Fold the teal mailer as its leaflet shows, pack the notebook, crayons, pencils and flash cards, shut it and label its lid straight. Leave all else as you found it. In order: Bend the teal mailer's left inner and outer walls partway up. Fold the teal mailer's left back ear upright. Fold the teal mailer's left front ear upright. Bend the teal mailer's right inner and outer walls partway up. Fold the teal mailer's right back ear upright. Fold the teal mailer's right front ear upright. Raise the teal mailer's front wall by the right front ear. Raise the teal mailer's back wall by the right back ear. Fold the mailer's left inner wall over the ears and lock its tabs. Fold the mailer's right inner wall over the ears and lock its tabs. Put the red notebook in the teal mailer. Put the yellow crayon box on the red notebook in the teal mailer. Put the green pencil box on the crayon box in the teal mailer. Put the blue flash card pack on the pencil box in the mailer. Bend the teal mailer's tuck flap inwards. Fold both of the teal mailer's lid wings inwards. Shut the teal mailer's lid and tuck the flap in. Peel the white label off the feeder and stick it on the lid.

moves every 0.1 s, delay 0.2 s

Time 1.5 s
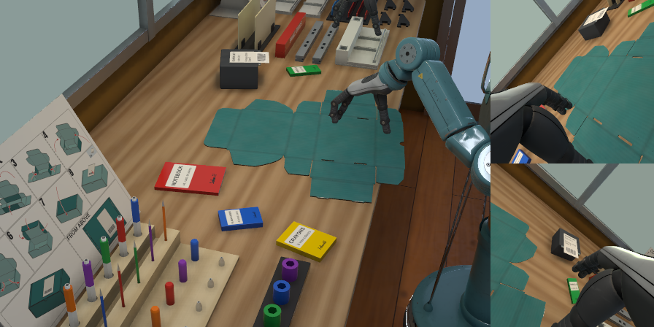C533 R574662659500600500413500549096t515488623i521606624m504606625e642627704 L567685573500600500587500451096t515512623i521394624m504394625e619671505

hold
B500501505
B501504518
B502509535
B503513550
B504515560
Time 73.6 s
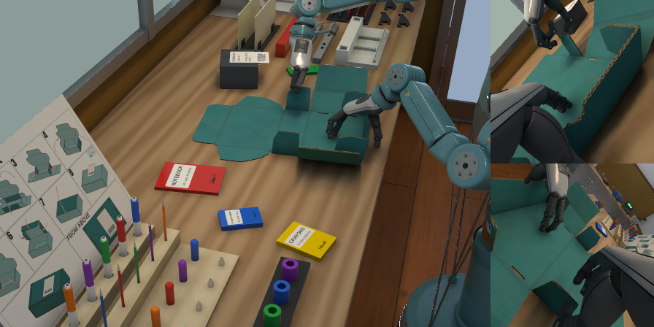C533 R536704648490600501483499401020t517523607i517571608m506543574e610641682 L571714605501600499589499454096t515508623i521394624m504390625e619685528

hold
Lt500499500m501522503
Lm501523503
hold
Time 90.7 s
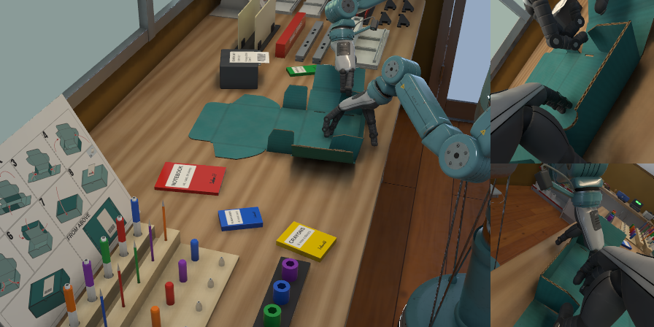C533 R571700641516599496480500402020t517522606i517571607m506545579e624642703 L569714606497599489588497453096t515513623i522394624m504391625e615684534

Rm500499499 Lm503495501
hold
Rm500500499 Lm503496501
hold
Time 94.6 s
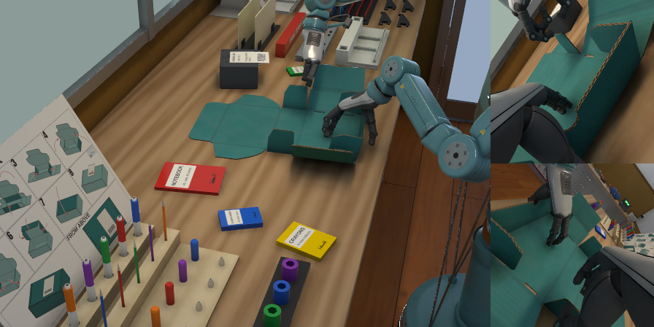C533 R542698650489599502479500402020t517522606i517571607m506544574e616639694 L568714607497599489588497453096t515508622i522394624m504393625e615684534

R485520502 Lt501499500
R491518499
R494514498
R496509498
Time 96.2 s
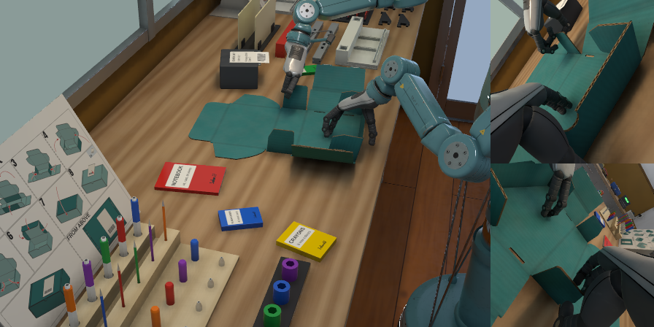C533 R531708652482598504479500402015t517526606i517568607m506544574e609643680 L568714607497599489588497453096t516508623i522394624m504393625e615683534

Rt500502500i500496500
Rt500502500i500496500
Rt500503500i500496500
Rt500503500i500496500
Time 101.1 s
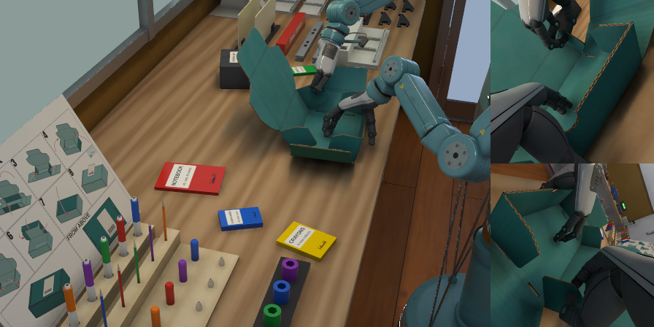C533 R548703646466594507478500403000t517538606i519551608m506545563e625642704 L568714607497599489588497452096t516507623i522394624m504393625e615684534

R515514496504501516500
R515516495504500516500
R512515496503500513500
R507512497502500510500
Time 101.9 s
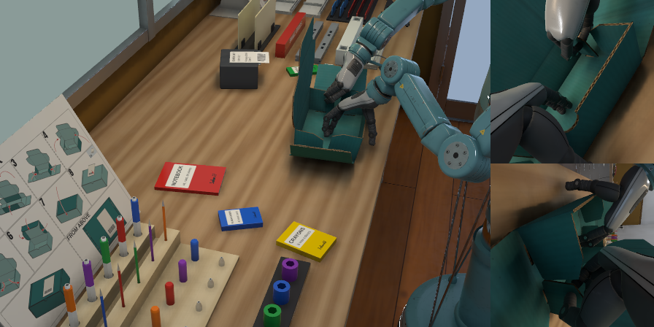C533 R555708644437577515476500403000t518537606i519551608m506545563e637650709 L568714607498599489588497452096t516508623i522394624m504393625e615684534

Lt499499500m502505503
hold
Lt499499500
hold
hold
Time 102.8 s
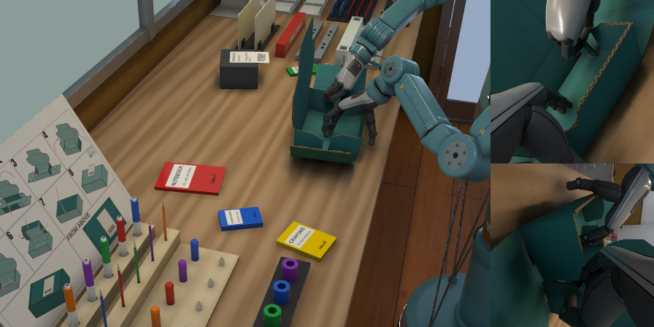C533 R555708644437576516476500403000t518537606i519551608m506545563e637651709 L568714607497599489588497452096t516507623i522394624m504392625e615684534

R500505499502500509500
R500505499503500513500 Lm502507503
R500506499504500516500
R500505498505500518500
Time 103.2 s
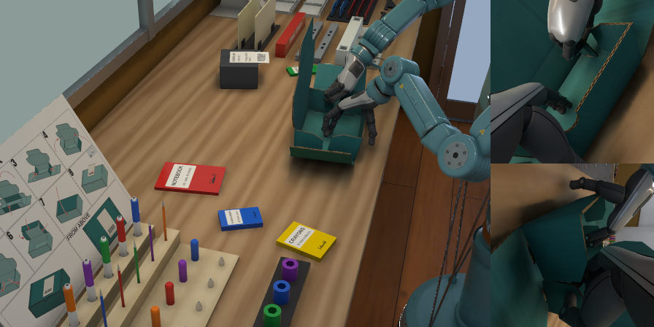C533 R555708644431571516476500403000t518537606i519551608m506545563e640654709 L568714607497599489588497452096t516508623i522394624m504392625e615684534

R500506498504500518500
R499506499504499516500 Lm502508503
R500507499504500513500
R499508499503500511500
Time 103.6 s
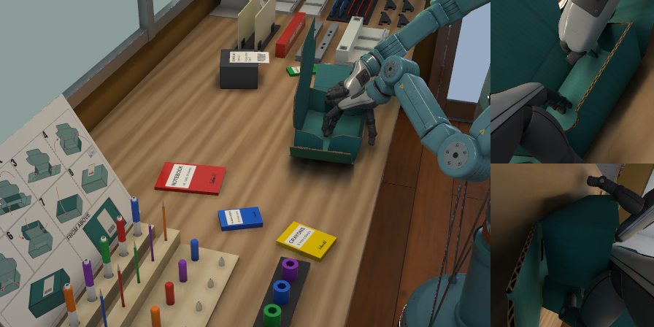C533 R554708644416551520476499403000t518537606i519551608m506545563e650666706 L568714607497599489588497452096t516507623i522394624m504393625e615684534

R500510498502500509500t502517489i504485488 Lt500499500
R500512498503501508500 Lt500501501
R499512496503502508500 Lt500504500
R498513494502503508500 Lt500504500m501508504
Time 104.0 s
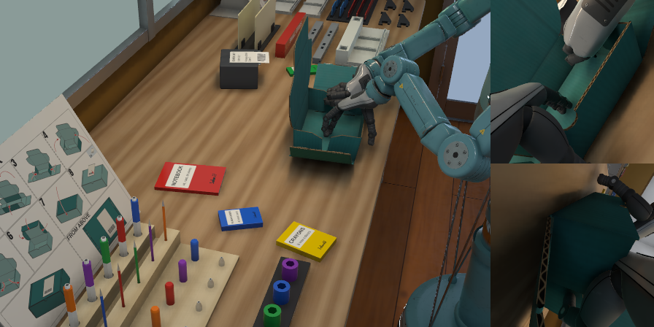C533 R553707643410539522476499403000t518537607i519550608m506545563e655672702 L568714607498599489588497452096t515507623i522394624m504393625e615683534

R497512492501503508500 Lt500504499
R496512492501503508500 Lm501509504
R497512493500502508500
hold
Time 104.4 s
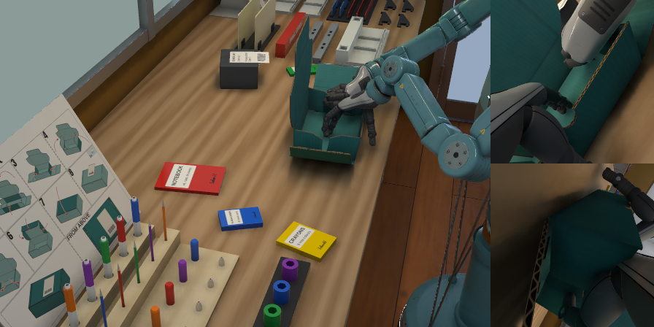C533 R553707642411537527472502404000t518537607i519551608m506545563e655674699 L568714607497599489588497452096t515511623i522394624m504392625e615683534

R498511497500500507500 Lm501510503
hold
hold
hold
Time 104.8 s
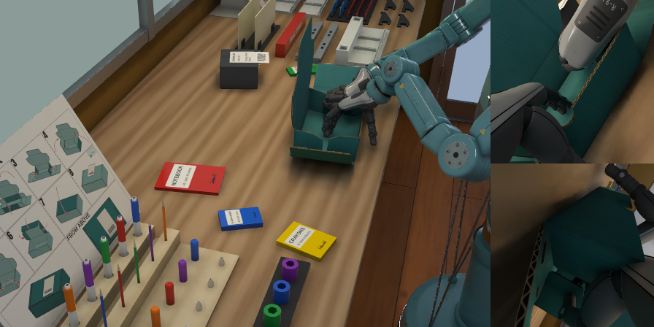C533 R553707641412537529469501405000t518536606i519551608m506545563e655677697 L568714607497599489588497452096t515512623i522394624m504393626e615683534

L502515495t500491502i500507501m501508501
L503511495t500485502i500513501m500510500
L503503496t500483501i500515501m500514500e494496502
L504493496t500487500i500516501m500514501
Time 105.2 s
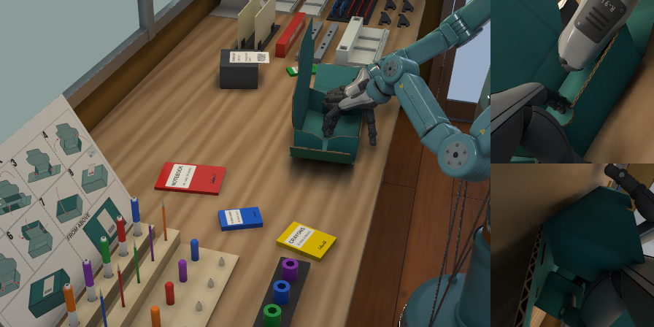C533 R553707641412537529469501405000t518536606i519551608m506545563e655677696 L568714607498599489588496452096t515508624i521398625m504392625e615683534

L503481497t500488500i500516501m500513500
L501469500i500513500m500512500
L499464500t500492500i500505500m500512500e480485502
L498463496500502499500i500505500m500512500e472478493
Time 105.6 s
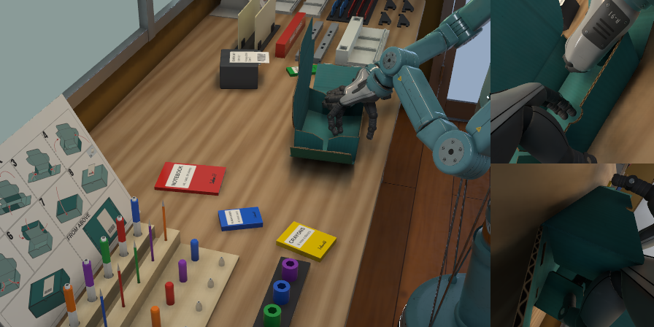C533 R552707641412537529469501405000t518536606i519551608m506545563e655677696 L570708605503599486588490453064t515491624i521415625m504408625e612682535

L493467487501506501500t500489499i500505500m500501500e474478480
L488474478503509503500t499500500i500502500m500501500e484484470
L482481468504513504500t500498500i500503500m500502500
L478485462504516505500t500503500i500499500m500504500
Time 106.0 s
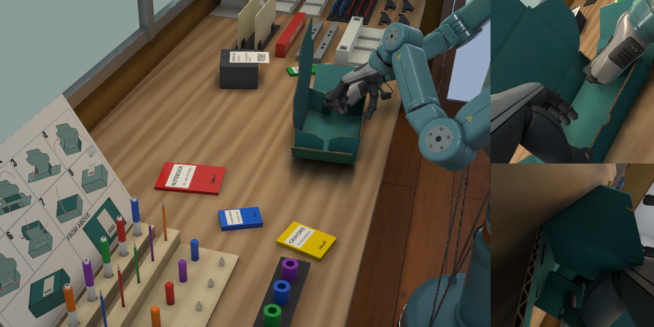C533 R552707641412537529469501405000t518536606i519551608m506545563e655677696 L568693602501599487585492448046t515481624i521423625m504418625e603674532

L477487459505517505500e508492450
L476488459505517506500e512491451
L476488459505517506500m500501500e513487452
L476488458505517506500e513483455
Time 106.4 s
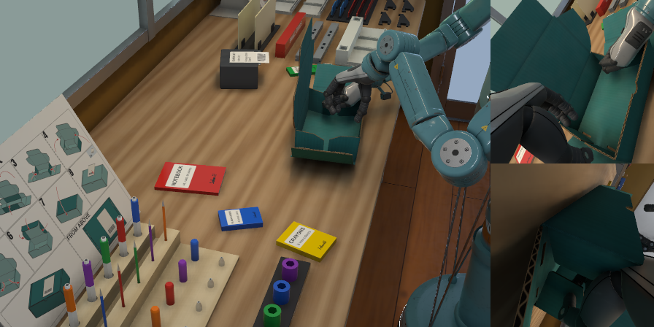C533 R552707641412537529469501405000t518536606i519551608m506545563e655677696 L560686586492600495571502429047t515483624i521422625m504422625e603670512

L477490459505518506500
L478493461505518506500
L480501465505517506500
L482510469505517506500
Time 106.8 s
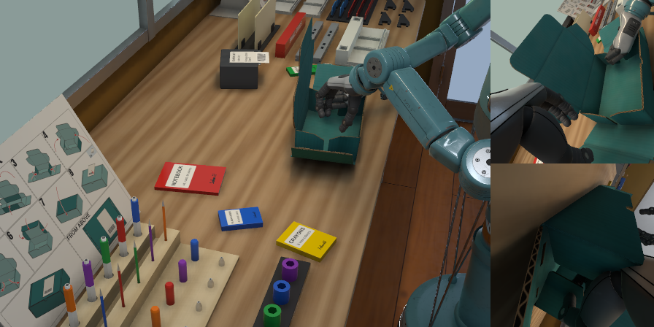C533 R552707641412537529469501405000t518536606i519551608m506545563e655677696 L550680568482598506549514414047t515484624i521422625m504422625e608663493

L484517473505517506500
L485521475504518506500
L485522475504518506500
L485522475505518506500
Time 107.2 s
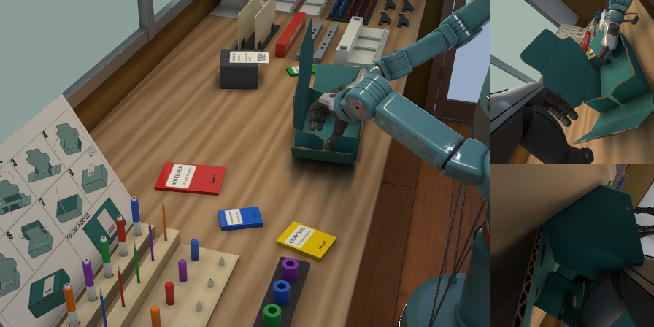C533 R552707641412537529469501405000t518536606i519551608m506545563e655677696 L542684556476595519524524406047t515484624i521422625m504422625e613659484

L486523475505517507500
L486522477504517507500
L487522479503516506500
L489522484503513505500
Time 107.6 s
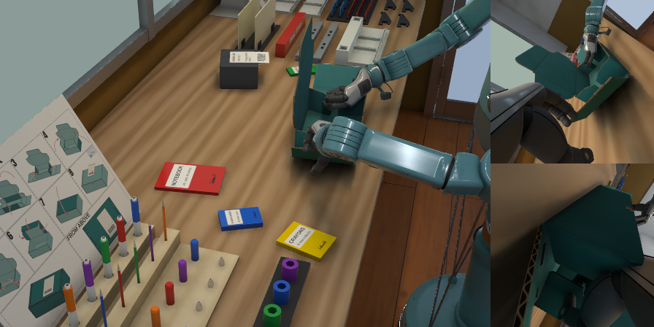C533 R552707641412537529469501405000t518536606i519551608m506545563e655677696 L537694545474591532497533406047t515484624i521422625m504422625e613662487

L493522492502508503500
L497521499500504502500
L499520503499502501500
L500519505
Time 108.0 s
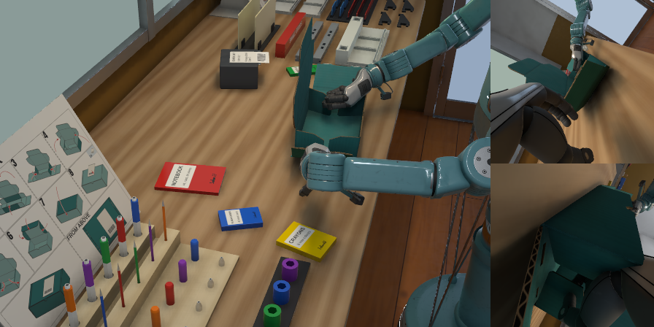C533 R552707641412537529469501405000t518536606i519551608m506545563e655677696 L533702540474588541480536409047t515484624i521422625m504422625e607662494

L499513504
hold
hold
L499501501
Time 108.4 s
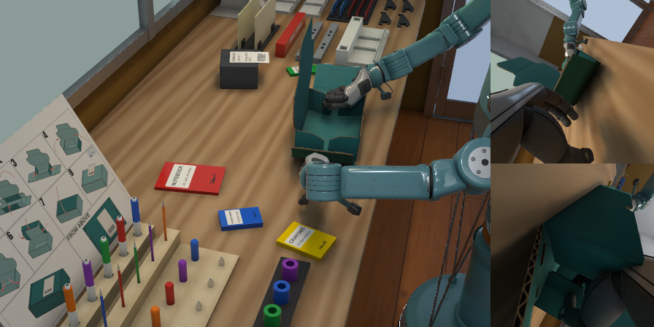C533 R552707641412537529469501405000t518536606i519551608m506545563e655677696 L534708541474588541478536409047t515484624i521422625m504422625e606664497

hold
L500501505
L502501511499500500500
L505502519497499500500
L506502525496499500500
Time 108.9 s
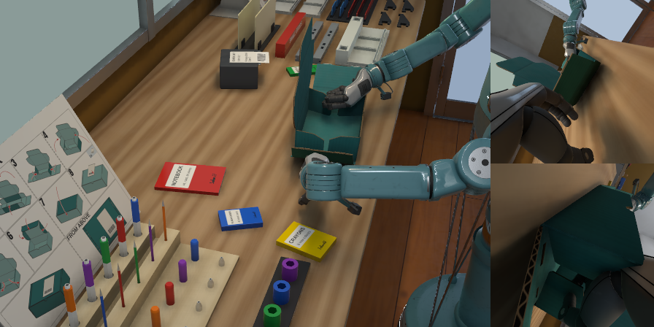C533 R552707641412537529469501405000t518536606i519551608m506545563e655677696 L534708542474588540478535409047t515484624i521422625m504422625e606664497

L507502528497499500500
L506502529498499501500
L506503527498500500500
L504502525
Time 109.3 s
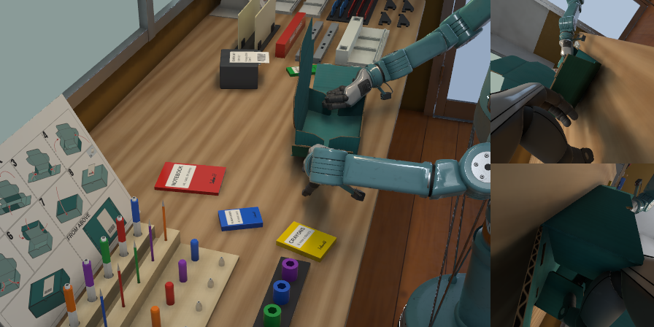C533 R552707641412537529469501405000t518536606i519551608m506545563e655677696 L537709551473589536479531407047t515484624i521422625m504422625e609667497

L503501522503500499500
L503498519507500499500
L503493516511500498500
L502489514515500497500
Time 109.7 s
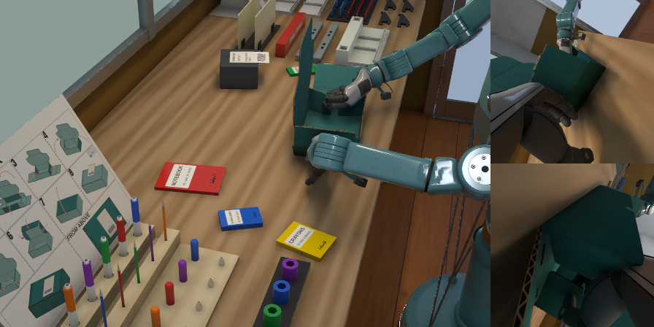C533 R552707641412537529469501405000t518536606i519551608m506545563e655677696 L539709562473590536480531407047t515484624i521422625m504422625e609670500

L501486514517500496500
L502485515517500496500m500499500
L503486519516500496500
L503487522513500497500
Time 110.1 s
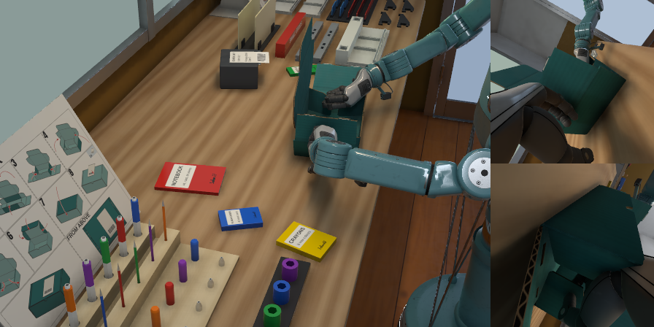C533 R552707641412537529469501405000t518536606i519551608m506545563e655677696 L541704569477582553481550415046t515484624i521422625m504423625e611673503

L503490527509500498500e501506511
L504495530506500499500e502506510
L504500529502498502500e505508509
L504503526499496506500e510509507
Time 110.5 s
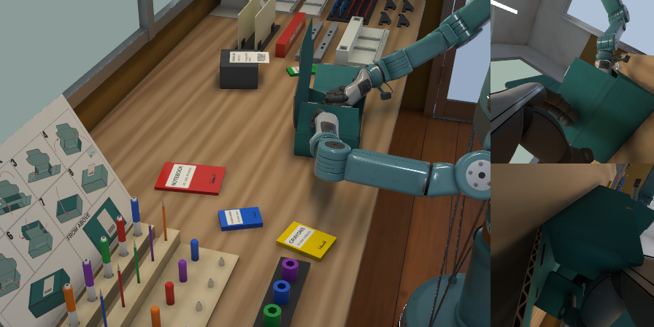C533 R552707641412537529469501405000t518536606i519551608m506545563e655677696 L543698579480571568484566426046t515484624i521424625m504422625e612676508

L504506521495494509500i500496500
L503507515492492512500i500496501
L501508509491491513500
L500508506490492514500
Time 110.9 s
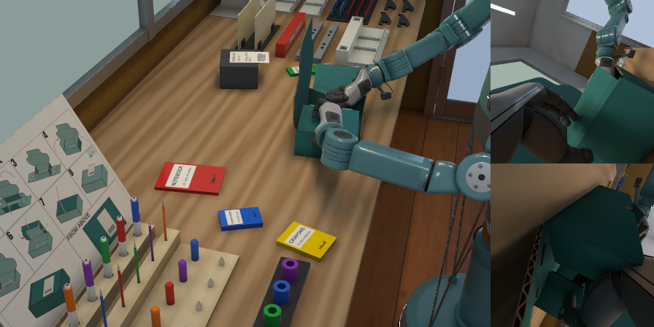C533 R552707641412537529469501405000t518536606i519551608m506545563e655677696 L544698589471569566483564425047t515484624i521423625m504422625e615679511

L499509504490493515500
L498510503491493515500i500501500
L498513503493493514500i500502499
L497516503495494512500i500503499
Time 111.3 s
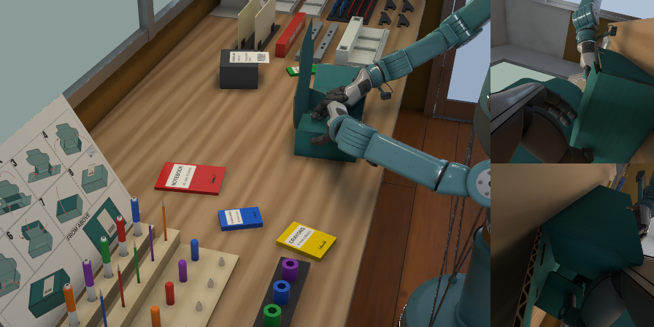C533 R552707641412537529469501405000t518536606i519551608m506545563e655677696 L544700592449569552481549415048t515484624i521420626m504422625e620681508

L497519502497496509500
L496522501498497506500i501503500
L497521502499498503500
L498518503499499502500
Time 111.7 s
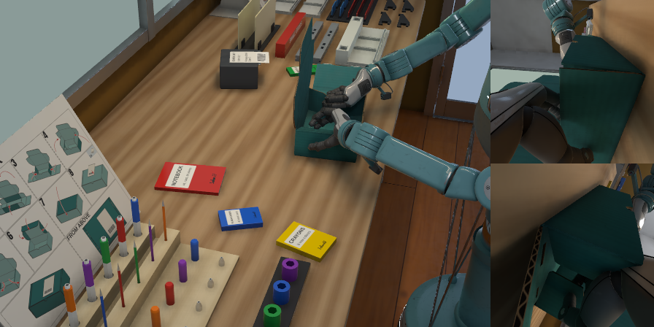C533 R552707641412537529469501405000t518536606i519551608m506545563e655677696 L543706592434562542480539410048t515484624i521421625m504422625e625684509

L499512504
L501512504i500503500
L502513505
L503513505
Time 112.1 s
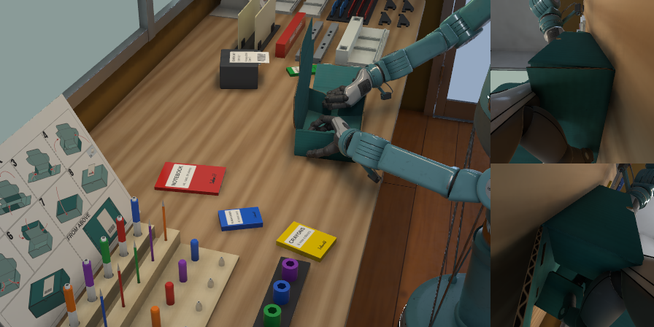C533 R552707641412537529469501405000t518536606i519551608m506545563e655677696 L543710593431560540480538410047t515484624i521421625m504422625e627686511

L503512505
Lt500500501i500503501
hold
hold
